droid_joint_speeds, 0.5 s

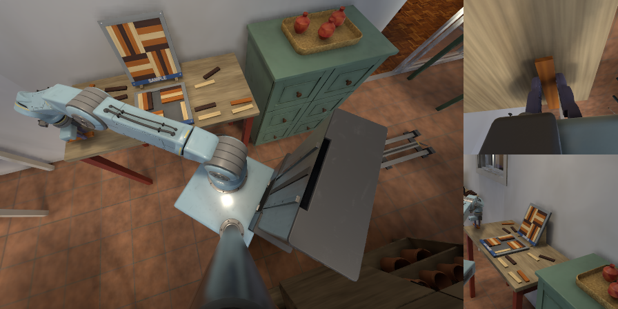R joints -9 74 9 37 -33 82 126, 762 148 40, 0 0 -100, -72 69 0, 22. Torso joints 484. Camera -33 135 685, 17 -32 -93, -88 -48 0

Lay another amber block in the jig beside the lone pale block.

[0.21, -0.36, 0.16, 0.70, -0.08, -0.32, -0.32, 1.00, 0.001]
